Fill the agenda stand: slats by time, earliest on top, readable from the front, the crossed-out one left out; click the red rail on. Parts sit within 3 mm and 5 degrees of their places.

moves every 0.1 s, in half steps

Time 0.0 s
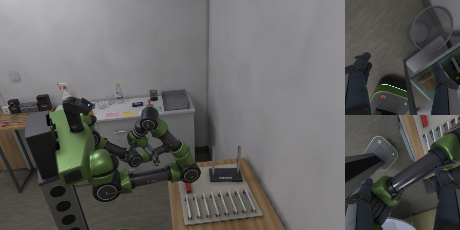C528 R453671473504600502597497476126t500425646i512574647m488574647e504691477 L503820623506600502577497436126t500575645i512426647m488426647e415754585

R498500500 L498498500
R498498500 L498496500
R498492500e500498502 L498492500e504490502
R498484498e500490502 L498484500e504482502
R496476498e500480500 L498476500e504472502
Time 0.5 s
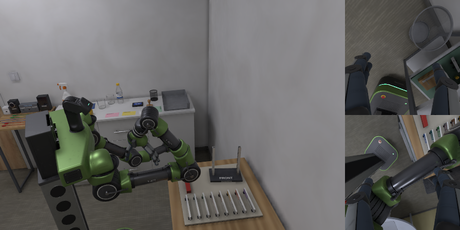C528 R453669473503600502597497476126t500425646i512574647m488574647e504690477 L503819623506600502577497436126t500575645i512426647m488426647e415753585

R496468498e500472500 L498466498e504464502
R496460500e500464502 L498458498e504456502
R498450500e500456502 L498450498e502448502
R498442500e500448502 L498442500e502442502
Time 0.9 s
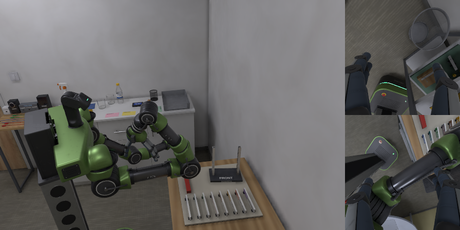C528 R453664473503600502597497476126t500425646i512574647m488574647e504684477 L503813623506600502577497436126t500575645i512426647m488426647e415747585

R498434500e500440502 L498434500e502440502
R498430498e500436502 L498428500e502440502
R498434498e500440502 L498434500e502440502
R498438498e500442502 L498436500e502440502
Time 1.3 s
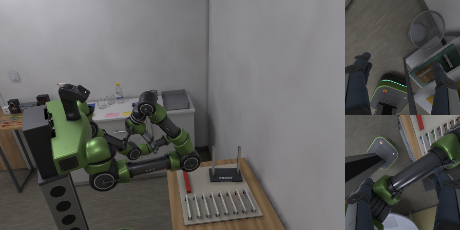C528 R453652473503600502597497476126t500425646i512574647m488574647e504674477 L503802623506600503577497436126t500575645i512426647m488426647e415739585

R498442500e500448502 L498440498e504440502
R498442500e500448502 L498440498e504440502
R496442500e500448502 L498440498e504440502
R496444500e500450502 L498444500e504440502
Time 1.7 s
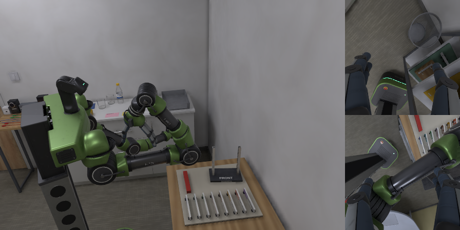C528 R453643473503600502597497476126t500425646i512574647m488574647e504665477 L503793623506600502577497436126t500575645i512426647m488426647e415730585

R496444500e500448502 L498442500e504440502
R498444500e500450502 L498444500e504440502
R498444498e500450502 L500444500e504440502
R498446498e500452502 L498444500e504440502
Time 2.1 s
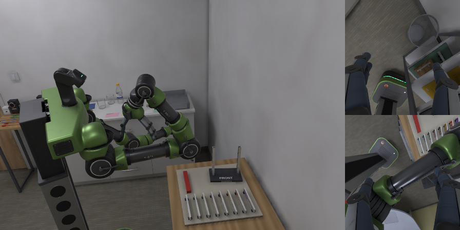C528 R453635473503600502597497476126t500425646i512574647m488574647e504656477 L503784623506600502577497436126t500575645i512426647m488426647e415721585

R498444498e500448502 L498442500e504440502
R498442500e500448502 L498440498e504440502
R498442500e500448502 L498442498e504440502
R496444500e500448502 L498442498e504440502
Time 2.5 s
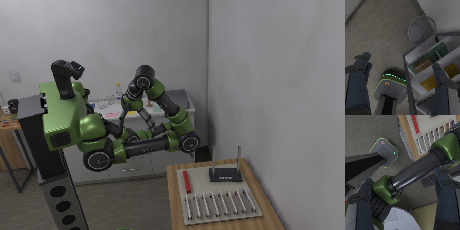C528 R453626473503600502597497476126t500425646i512574647m488574647e504647477 L503775623506600502577497436126t500575645i512426647m488426647e415712585

R496444500e500450502 L498444500e504440502
R496444498e500450502 L498444500e504440502
R498444498e500450502 L498444500e504440502
R498444498e500450502 L498442500e504440502
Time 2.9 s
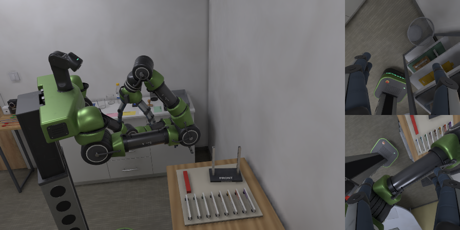C528 R453617473503600502597497476126t500425646i512574647m488574647e504638477 L503767623506600502577497436126t500575645i512426647m488426647e415703585

R498442500e500448502 L498440500e504440502
R496442500e500448502 L498440500e504440502
R496444500e500448502 L498442498e504440502
R496446500e500450502 L498444498e504440502
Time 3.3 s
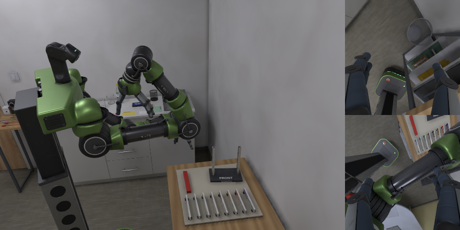C528 R453608473503600502597497476126t500425646i512574647m488574647e504629477 L503757623506600502577497436126t500575645i512426647m488426647e415695585

R498444498e500450502 L498442498e504440502
R498444498e500450502 L498444500e504440502
R498446498e500452502 L498444500e504440502
R496446500e500450502 L498444500e504440502
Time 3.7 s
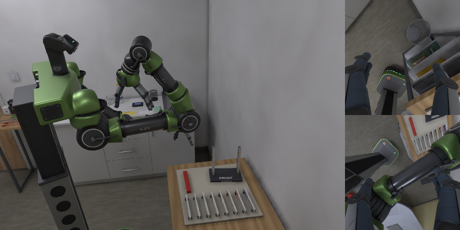C528 R453600473503600502597497476126t500425646i512574647m488574647e504621477 L503749623506600502577497436126t500575645i512426647m488426647e415686585

R496444500e500450502 L498442500e504440502
R496442500e500448502 L498442500e504440502
R498444500e500450502 L498444498e504440502
R498444498e500450502 L498442498e504440502
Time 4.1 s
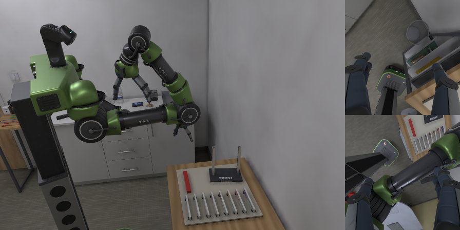C528 R453591473503600502597497476126t500425646i512574647m488574647e504612477 L504740623506600502577497436126t500575645i512426647m488426647e415677585

R498444498e500450502 L498442498e504440502
R496444498e500450502 L498444500e504440502
R496444500e500450502 L496444500e504440502
R496444500e500450504 L496444500e504440502
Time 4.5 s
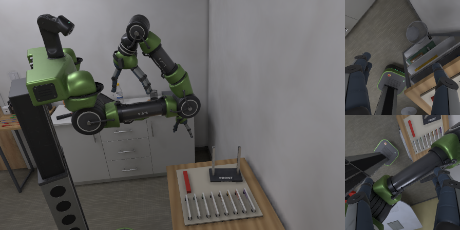C528 R453582473503600502597497476126t500425646i512574647m488574647e504603477 L504732623506600502577497436126t500575645i512426647m488426647e415669585

R498444500e500450504 L496442500e504440502
R498446500e500452502 L498444498e504440502
R498452498e498458502 L498450498e506438503
R496460498e498466502 L498458498e506442503
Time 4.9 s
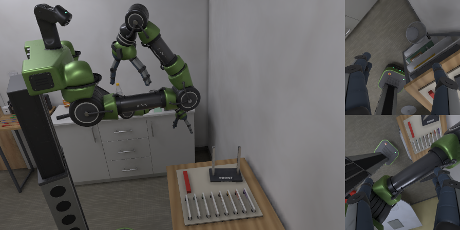C528 R453574473503600502597497476126t500425646i512574647m488574647e504595477 L503723623506600502577497436126t500575645i512426647m488426647e415660585

R496468498e498474502 L498468500e506452505
R496478500 L498476500e506468503
Le504482502
hold
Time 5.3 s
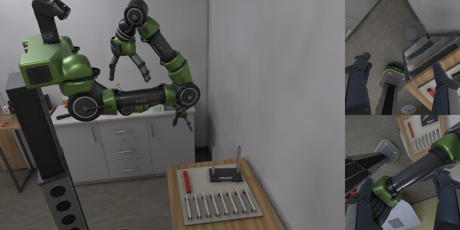C528 R453571473503600502597497476126t500425646i512574647m488574647e504591477 L504720623506600502577497436126t500575645i512426647m488426647e415654585

hold
hold
R501500490494502513500t500503500i500497500m500497500
R504502482487506531500t500511500i500489500m500489500
R511506471478510554500t500512500i500488500m500488500
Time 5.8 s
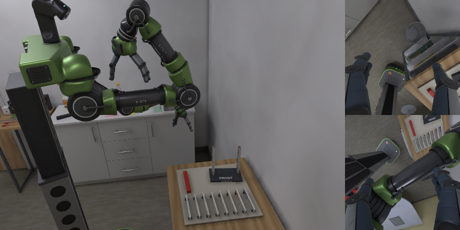C528 R453571472498600500597502475124t500429646i512570647m488570647e504594476 L503720623506600502577497436126t500575645i512426647m488426647e415654585

R516510462470514573500t500511500i500489500m500489500
R523512452464514591500t500510499i500490499m500490499
R528512447458514602500t500511500i500489500m500489500
R533512441458512608500t500511500i500489500m500489500
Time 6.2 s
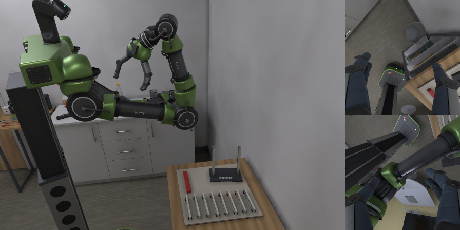C528 R455573465455588485585538464095t500443646i512555647m488555647e501616468 L504720623506600502577497436126t500575645i512426647m488426647e415654585

R535510439460510610500t500512500i500488500m500488500
R539512436462506610500t500511500i500489500m500489500
R542512434465502613500t500511500i500489500m500489500
R548516433469498613500t500511500i500488500m500488500
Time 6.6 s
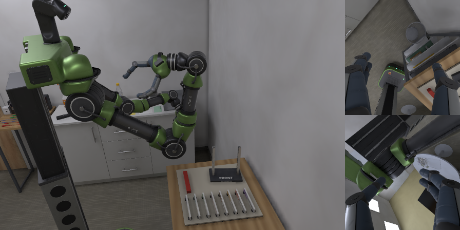C528 R461573455413541473549571449069t500456646i512543647m488543647e487643458 L504720623506600502577497436126t500575645i512426647m488426647e415654585

R554518430473494614500t500512500i500488500m500488500
R561524426477490614500t500512500i500488500m500488500
R563530422481486613500t500512500i500488500m500488500
R567536419488480611500t500513500i500488500m500488500
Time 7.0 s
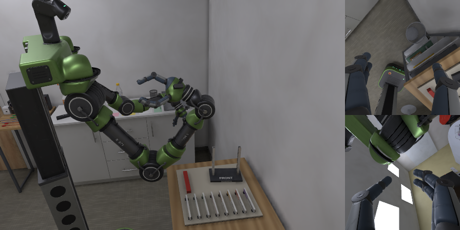C528 R470575443408479468503579439042t500470646i512529647m488529647e463664451 L504720623506600502577497436126t500575645i512426647m488426647e415654585

R570544417494478610500t500513500i500487500m500487500
R572552413500474607500t500505499i500496499m500496499
R574560412506470605500t500516494i500487496m500487496
R574568410515468602500t500504499i500497499m500497499
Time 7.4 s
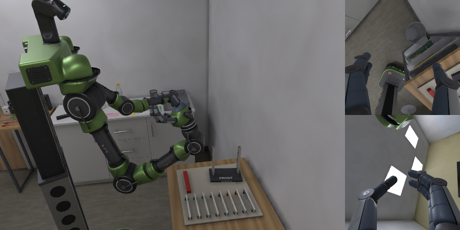C528 R482581430440431459466568436020t500482645i512519646m488519646e435675449 L504720623506600502577497436126t500575645i512426647m488426647e415654585

R576576410523466599500t500515495i500488497m500488497
R574584410530466594500t500496503i500501502m500501502
R574590410536466589500t500505498i500496499m500496499
R570598409545466583500t500492503i500505502m500505502
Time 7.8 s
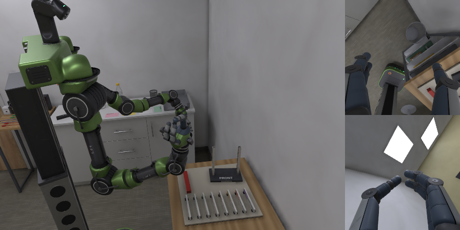C528 R496593415490419442445553436007t500488644i512513645m488513645e412678452 L503720623506600502577497436126t500575645i512426647m488426647e415654585

R568604409551468580500
R564610413558468575500
R562614414563470571500
R555618418569474566500
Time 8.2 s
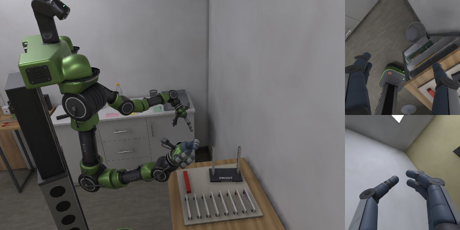C528 R508611401532444424435546439015t500483645i512516646m488516646e400677456 L503720623506600502577497436126t500575645i512426647m488426647e415654585

R549620421576478563500
R540624428582484557500
R532626433586488556500
R519630440589494552500
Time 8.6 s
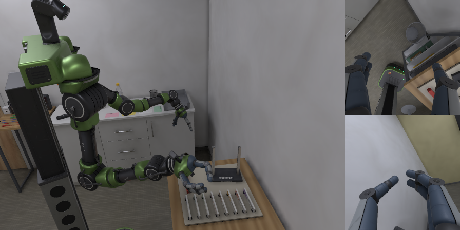C528 R516632389551492414426546451016t500483645i512516646m488516646e400677457 L503720623506600502577497436126t500575645i512426647m488426647e415654585

R506630446593500551500
R495632455595506549500
R484630464595512547500
R473626473597520547500
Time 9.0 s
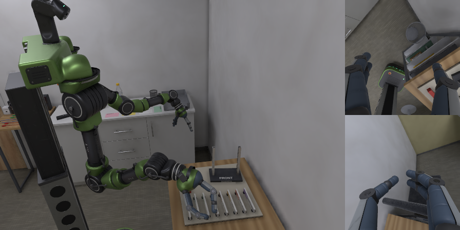C528 R517654381545547424413543475016t500483645i512516646m488516646e409678454 L504720623506600502577497436126t500575645i512426647m488426647e415654585

R462620482595526549500
R453612491595532551500
R446602496591534550500
R445584502581536547500
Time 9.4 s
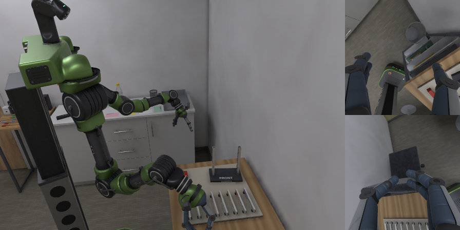C528 R510674380518587455403524507016t500483645i512516646m488516646e423677445 L504720623506600502577497436126t500575645i512426647m488426647e415654585

R447568504570534542500
R453548507556528536500
R463534506543522529500
R475518505526514519500
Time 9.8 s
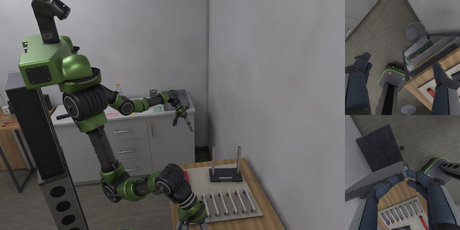C528 R502684381493599487404497527016t500483645i512516646m488516646e432675438 L504720623506600503577497436126t500575645i512426647m488426647e415654585

R486508502513508509500
hold
hold
hold
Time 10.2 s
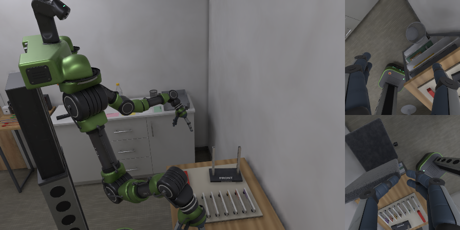C528 R501685381489599493405491530016t500483645i512516646m488516646e433675436 L504720623506600503577497436126t500575645i512426647m488426647e415654585

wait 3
R496498502
hold
hold
R496498500
hold
hold
B503502503
B510507514
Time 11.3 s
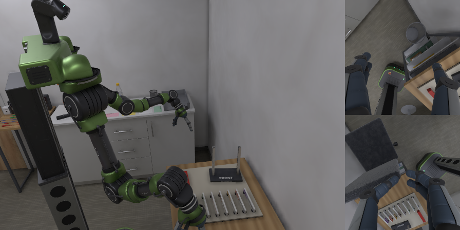C528 R501685382489599493405492530016t500483645i512516646m488516646e433675437 L503720624506600503577497437126t500575645i512426647m488426647e415654585

B521515528
B532523543
B542530554
B547535563
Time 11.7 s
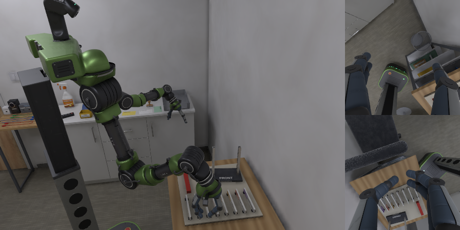C528 R522685415490599492402492517016t500483645i512516646m488516646e445675457 L492719655506600504585497447126t500575645i512426647m488426647e411653603

B550537566
B549537566
B546534562
B539530554
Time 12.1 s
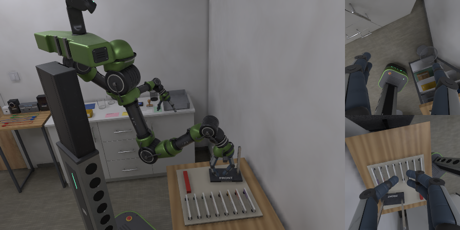C528 R543685468491599489400491499016t500483645i512516646m488516646e460675494 L471720698505600504593497464126t500575645i512426647m488426647e399654631

B531523542
B521515528
B510507514
hold
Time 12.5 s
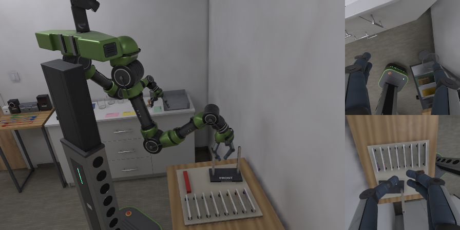C528 R548685489493599488401492492016t500483645i512516646m488516646e465675513 L459721714505600504595496470126t500575645i512426647m488426647e392655643

hold
hold
hold
hold
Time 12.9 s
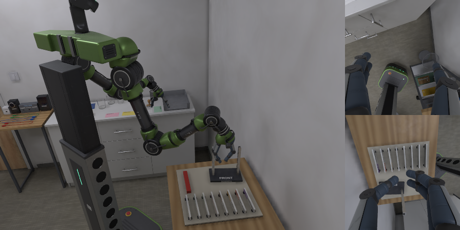C528 R548686487492599489401491492016t500483645i512516646m488516646e465675512 L460719711505600505595497470126t500575645i512426647m488426647e392654643

hold
hold
hold
hold
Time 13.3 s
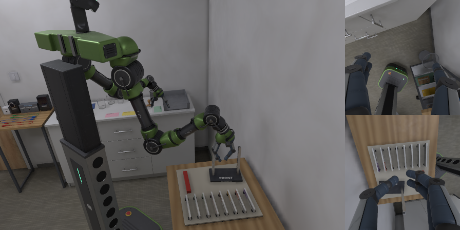C528 R548685488492599489401492492016t500483645i512516646m488516646e465675513 L460720712505600505595497470126t500575645i512426647m488426647e392654644

hold
hold
hold
hold
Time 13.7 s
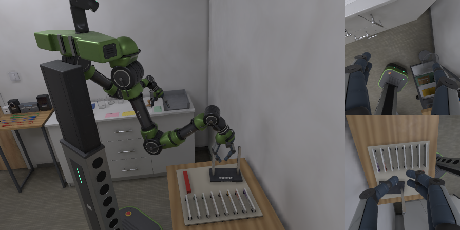C528 R548685488492599489401491492016t500483645i512516646m488516646e465675513 L460720712505600505595497470126t500575645i512426647m488426647e392654644

R498508498499500490500
R501522494500498478500
R505554492500496462500
R511582491499496452500
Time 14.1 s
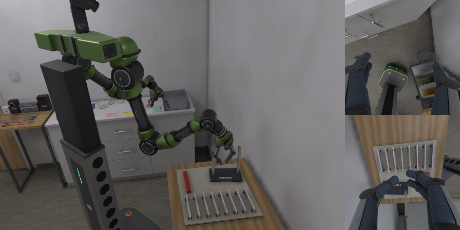C528 R550690487505599489400503491016t500483645i512516646m488516646e459676514 L460720712505600505595497470126t500575645i512426647m488426647e392654643

R517614490498496447500
R523636489497498451500
R531652489499498470500
R537660490499500492500
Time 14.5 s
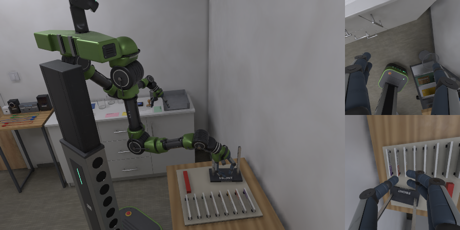C528 R554711485527596489404525489016t500483645i512516646m488516646e443678519 L459720712505600505595497470126t500575645i512426647m488426647e392654644

R541656492500502518500
R543648495502502540500
R538630498500504550500
R530612499500504550500
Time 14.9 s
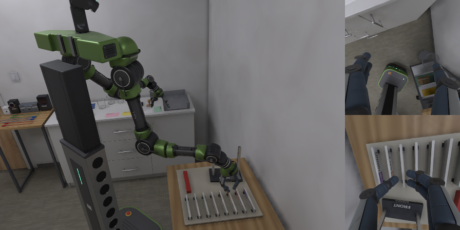C528 R561734485507599489401506490016t500483645i512516646m488516646e454677516 L460720712505600505595497470126t500575645i512426647m488426647e392654644

R518588500500502538500
R508566501501502524500
R502540500501500512500
hold
